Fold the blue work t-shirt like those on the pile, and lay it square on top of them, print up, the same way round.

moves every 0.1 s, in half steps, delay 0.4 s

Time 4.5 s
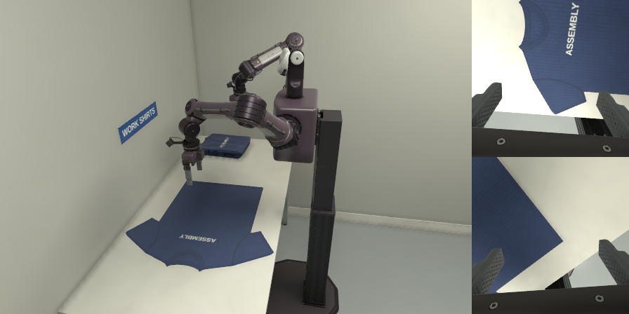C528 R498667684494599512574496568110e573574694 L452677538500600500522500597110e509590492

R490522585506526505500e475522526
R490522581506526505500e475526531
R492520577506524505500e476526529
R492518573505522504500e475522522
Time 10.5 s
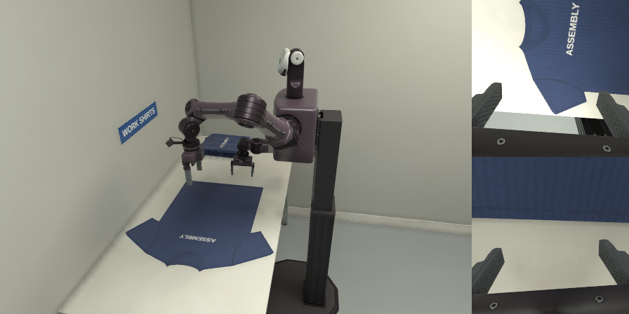C528 R500761678494599510401493510110e592707653 L452677538500600500522500597110e509590492

R505500489496504498500
hold
hold
hold
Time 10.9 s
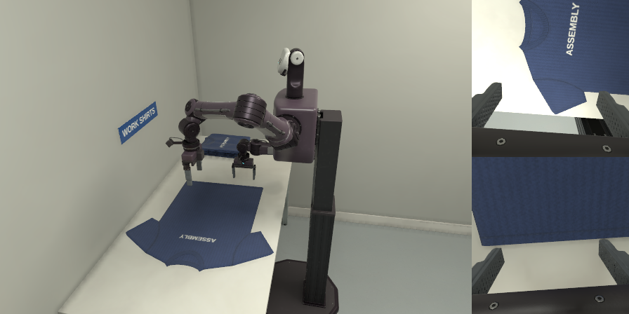C528 R503762670499600501402499521110e591707646 L452677538500600500522500597110e509590492

hold
R504498502
hold
R504500502
R504500502
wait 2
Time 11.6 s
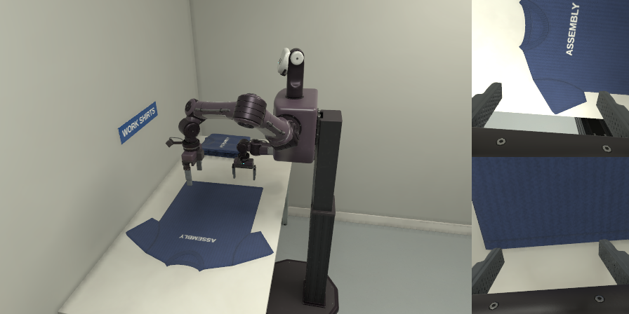C528 R503762669500600500402500522110e591707645 L452677538500600500522500597110e509590492

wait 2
L502502501501502503500
L498506499503504503500
L499508497503506503500
L497510497505508504500
L495514498506510505500e500524480
L495518498508512506500e499530478
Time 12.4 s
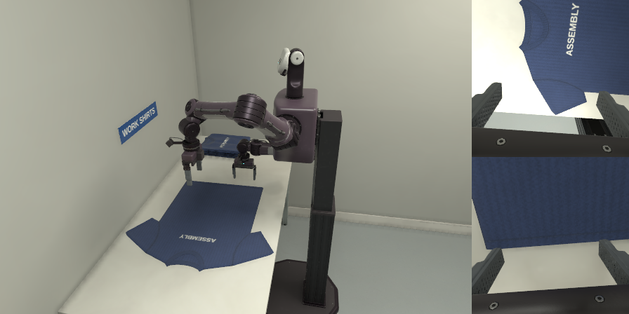C528 R503762669500600500402500522110e591707645 L452677538500600500523500597110e510590492

L493520497508512508500e502530477
L493522497507514510500e504532476
L492526499509514510500
L492528499510516513500
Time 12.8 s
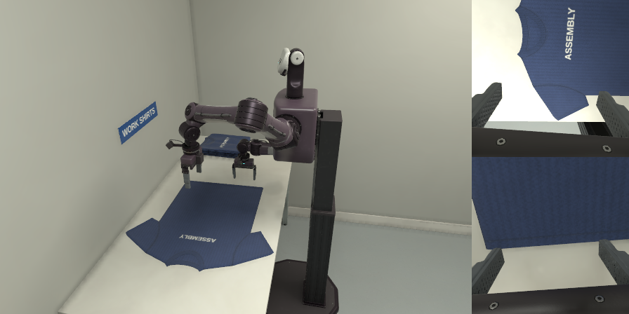C528 R503762669500600500402500522110e591707645 L451680537497600504529497596110e510594488

L491528500511516514500e511548470
L492530503511516516500e511554470
L490534507510518517500e512556473
L490536509509518519500e516558474
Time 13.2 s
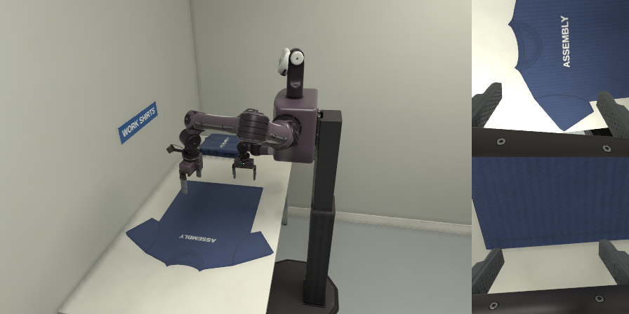C528 R503762669500600500402500522110e591707645 L448685536491599511539493592110e512601482

L491536509509516519500e518566475
L492534514510516522500e521572478
L493536516509516524500e527576479
L493536521507514523500e525578483
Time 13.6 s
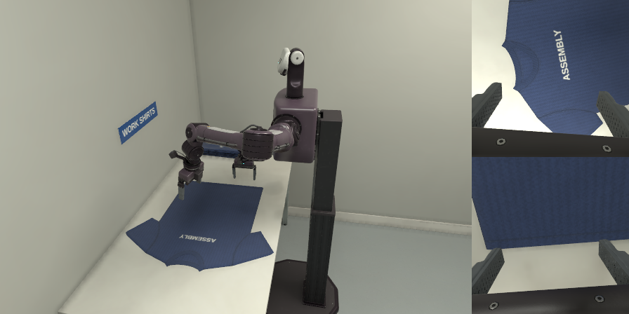C528 R503762669500600500402500522110e591707645 L446693536482596521552491585110e515613475

L494534524506512525500e524582491
L495534526504512526500e531586494
L497532527504510526500e534588502
L498528534504508526500e533590510
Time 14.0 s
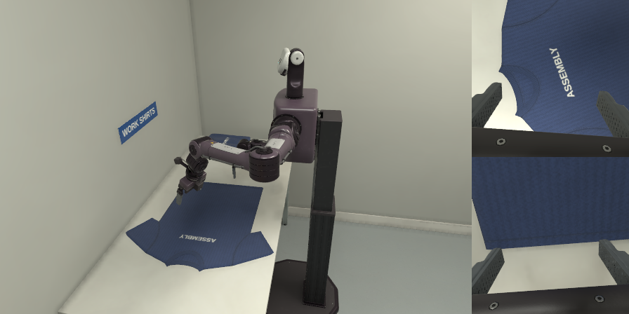C528 R503762669500600500402500522110e591707645 L443701539470590531563495577110e520629470

L500526535502506525500e535588515
L500524535500504524500e538590523
L500520535497502523500e538592532
L495516531491500525500e537590540
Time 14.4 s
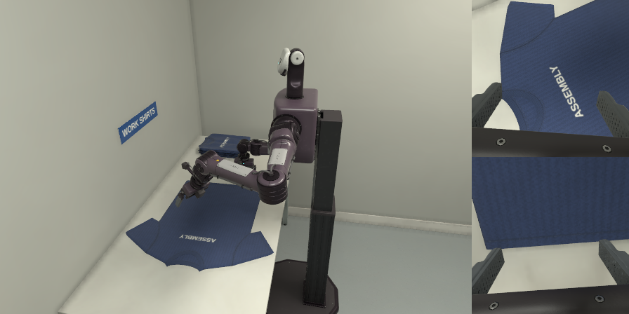C528 R503762669500600500402500522110e591707645 L441709544457582537570504571110e527648469

L489518519487500525500e540588548
L484520506479500522500e537582554
L480524491472500518500e532572556
L481530478467500514500e529562557
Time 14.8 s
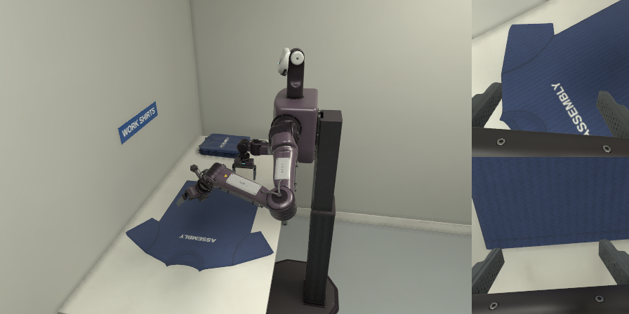C528 R503762669500600500402500522110e591707645 L440715552444573539571518568110e535668474

L484538471465502509500e526554555
L490542467462504501500e522546554
L498548464462504496500e518540552
L507554466462506492500e518536552
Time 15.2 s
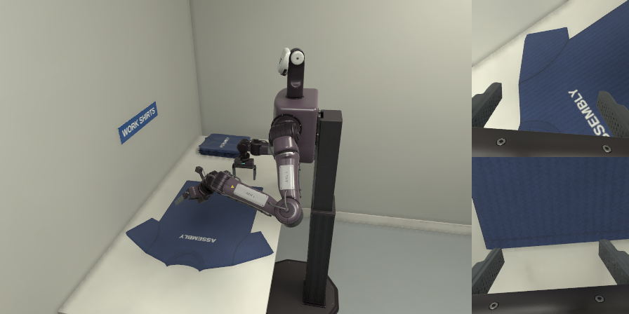C528 R503762669500600500402500522110e591707645 L436719553433568528566539564110e543686486

L514558469463510486500e516532553
L519556471465512480500e512528551
L527556475469514477500e511524549
L529552478471516476500e511522549
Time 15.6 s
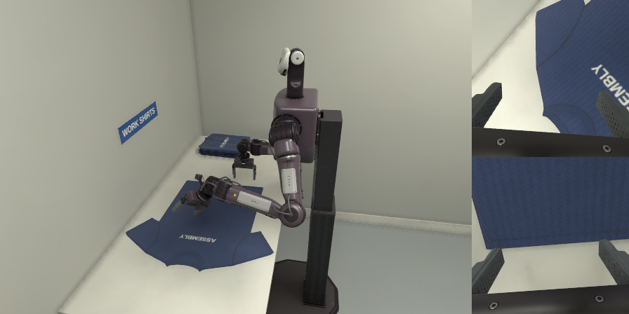C528 R503762669500600500402500522110e591707645 L433729546432573511567556549110e548696497

L531546479474516475500e510518546
L533542480478516475500e507516543
L533538480481516474500e504514539
L534532478485516474500e503512538
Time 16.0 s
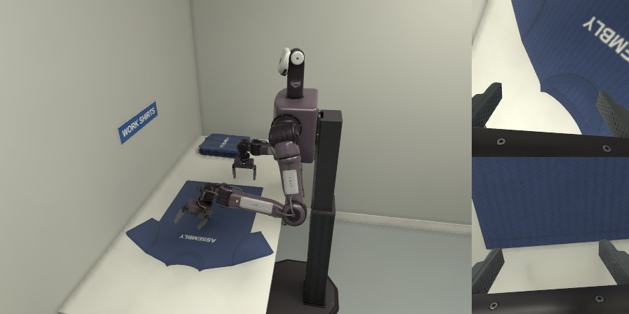C528 R503762669500600500402500522110e591707645 L437742539444582496579555527110e552703509

L535526476489516475500e502510536
L532520473491516476500e501508531
L529516474494514480500e499506528
L529512474496512481500e498504525
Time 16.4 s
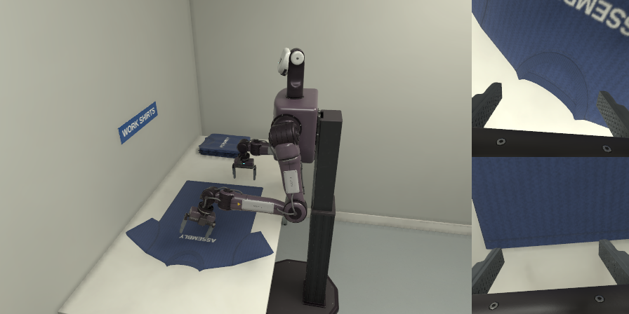C528 R503762669500600500402500522110e591707645 L444752535460591488591542509110e554707520

L530510472499510482500
L529508474501510483500
L528506475502510486500
L528504477504508486500
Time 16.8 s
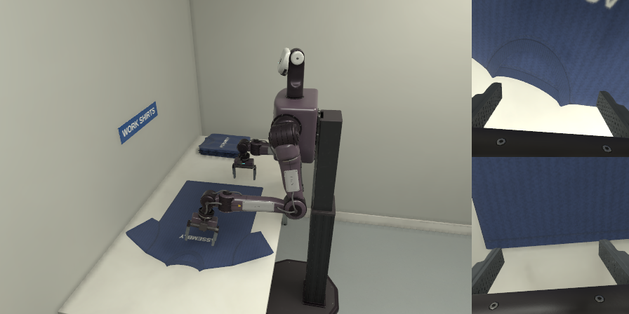C528 R503762669500600500402500522110e591707645 L451758529475596486597525495110e555708528

L529504480504508486500e494502513
L526504481505506489500e494502508
L524502486506506492500e496502509
L523502488505506494500e498502510
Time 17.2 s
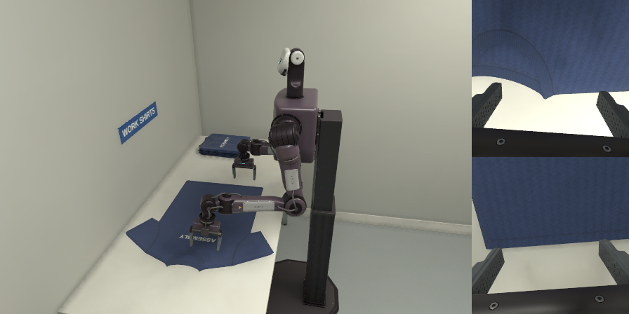C528 R503762670500600500402500522110e591707645 L457760523486598488598512488110e555709533

L522502490505506494500e499500508
L521502492505504494500e497500507
L517500492506502496500e496500505
L513500495505502498500e496502505
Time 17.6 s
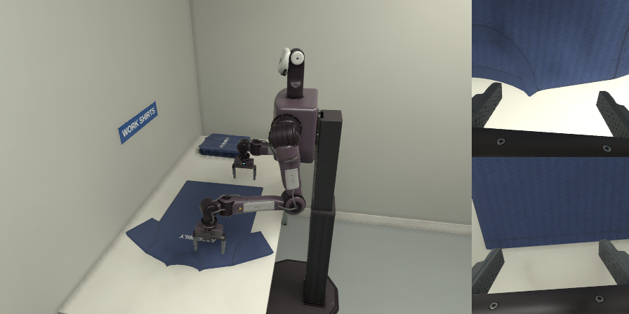C528 R503762669500600500402500522110e591707645 L462761519494600493598504483110e554710537

L512502499503504497500e498500504
L510500498
L507500499501500498500
hold
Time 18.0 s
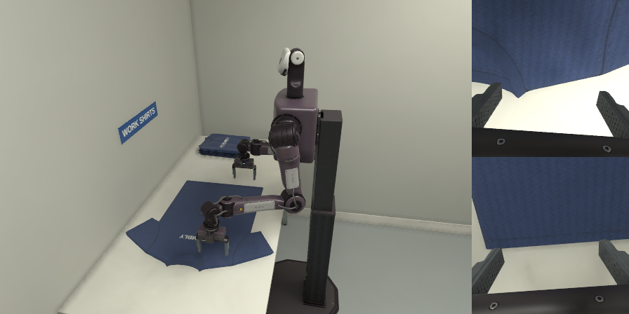C528 R503762669500600500402500522110e591707645 L466761517498600498598501480110e554710539

L503498499
hold
hold
hold
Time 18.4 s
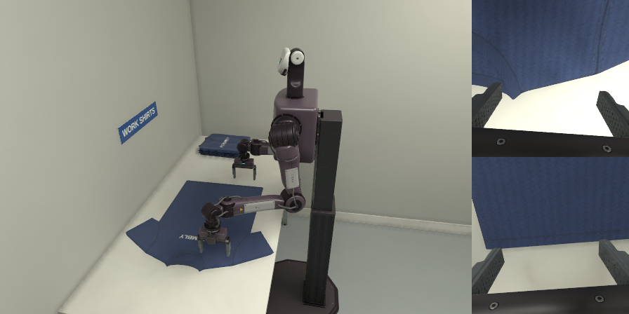C528 R503762670500600500402500522110e591707645 L468762517500600500598500478110e554710540

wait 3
L504498500
hold
L502498501
hold
R502502501498500499460 L502502501502502501460
R502510501498500499460 L502510501502502501460
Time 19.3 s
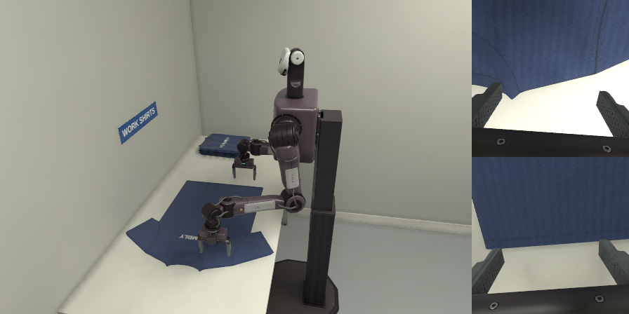C528 R503762669500600500402500522110e591707645 L469762517500600500598500478110e554710539

R502518501500500500460 L502518501500500500460
R501526503 L502524501
R501530503500500500460 L501528503500500500460
R501532503500500500465 L501532503500500500470
R501532503 L502534501
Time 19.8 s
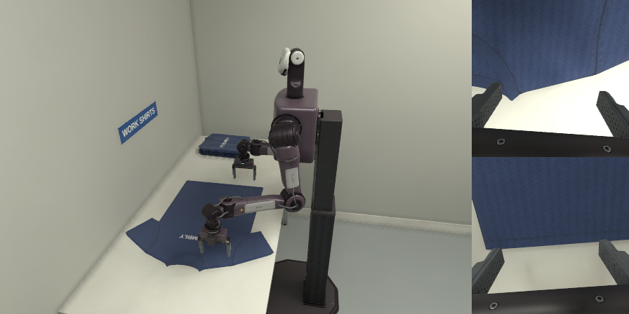C528 R503763670500600500402500522110e590707644 L468763517500600500597500477109e554710541

R503530503 L502532501
R503528503 L502528501
R501526503 L502524501
R502518501 L502518501
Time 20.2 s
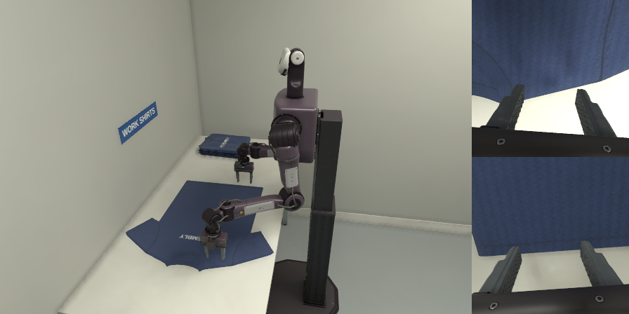C528 R503769670501600500403501522061e590707645 L468769517500600500597500478051e553710543

R502508501 L502508501
hold
hold
hold
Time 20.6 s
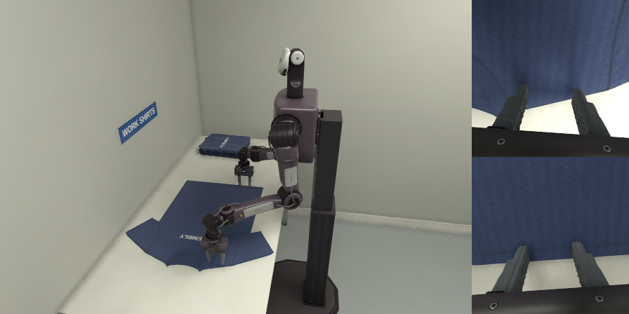C528 R503776671501600500402501522050e589707645 L468776517500600500597500478050e552710546

hold
hold
R503500499
hold
hold
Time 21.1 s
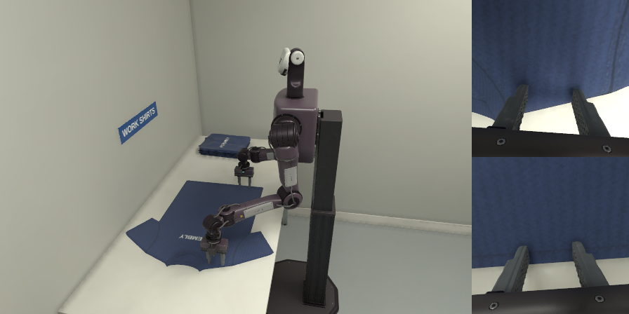C528 R503777671500600500403500522050e589707645 L468777517500600500597500478050e552710546

R500500500 L500500500
R500502500 L500504500
R502504501 L503504499
R503506499 L503504499
R503506499 L502504501
R502504501 L502504501
hold
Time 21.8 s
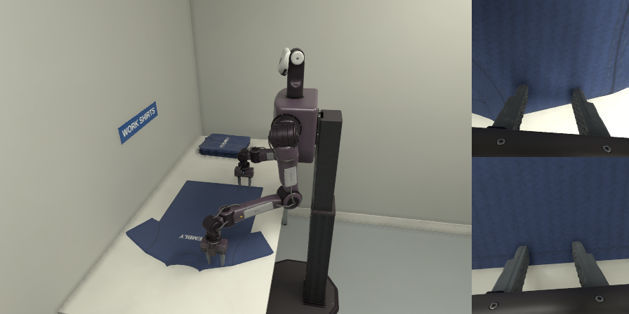C528 R503778671500600500403500522050e589707645 L468778517500600500597500478050e551710546

hold
R502502501500500500497 L502502501500500500497
L502502501500500500496
L502502501500500500508
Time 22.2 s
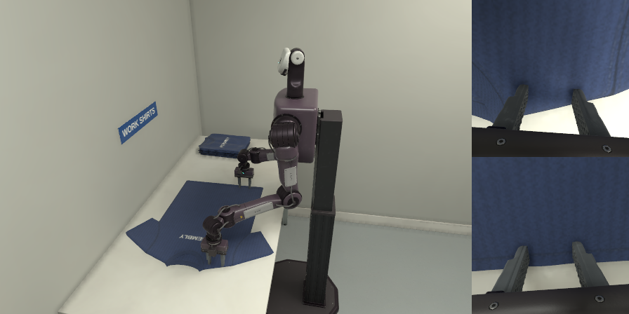C528 R503779671500600500402500522050e588707645 L468779517500600500597500478050e551710547

R502502501500500500497
L503502499500500500497
R503502499500500500497
hold
R503502499500500500497
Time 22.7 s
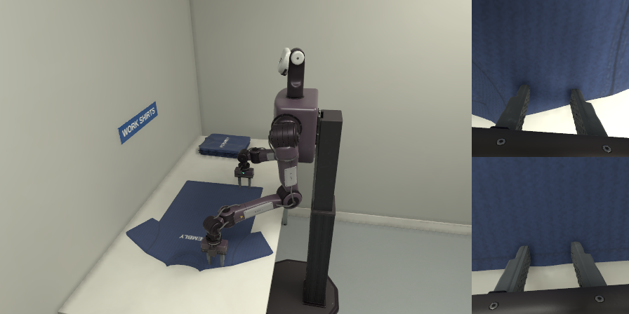C528 R503779671500600500402500522045e588707645 L468779517500600500597500478046e551710547

L502502501500500500497
R502502501500500500497
L504502502500500500497
R503502499500500500497
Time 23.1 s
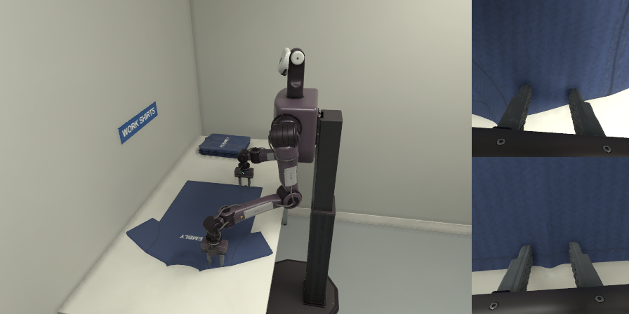C528 R503779671500600500402500522039e588707645 L468779517500600500597500478043e551710547

L503502499501500498497
R502502501500500500497
L503502499500500500497
R503502499500500500497
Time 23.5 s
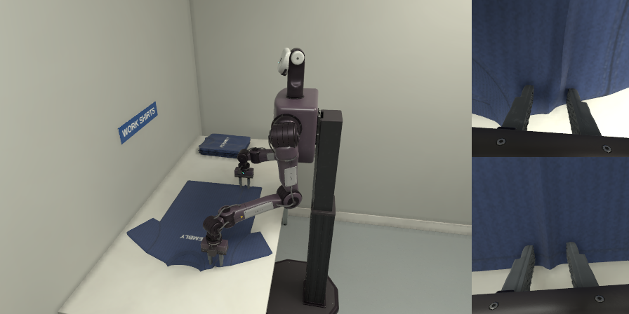C528 R503779671500600500402500522033e588707645 L468779517499600500597501478038e551710547

L504502500498500499497
R502502501500500500497
L503502499500500500497
R503502499500500500497
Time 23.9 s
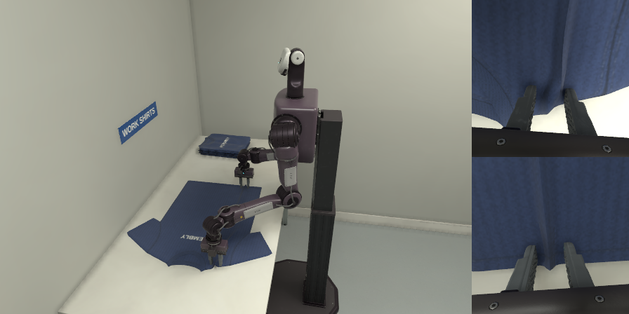C528 R503779671500600500402500522028e588707645 L468779517500600501597500478032e551710547

L502502501500500500497
R502502501500500500497
L503502499500500500497
R503502499500502500497
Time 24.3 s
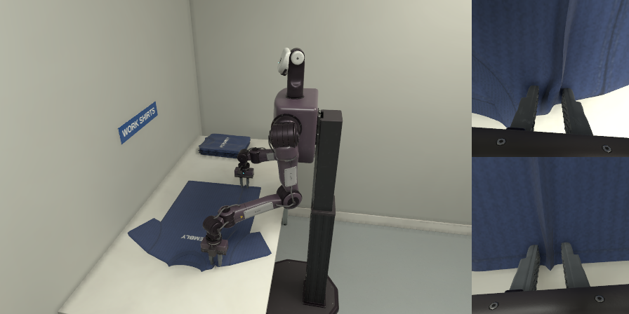C528 R503779671500600500402500522022e588707645 L468779517500600500597500478026e551710547

L504502500500500500497
R502502501500500500497
L503502499501500498497
R503502499500500500497
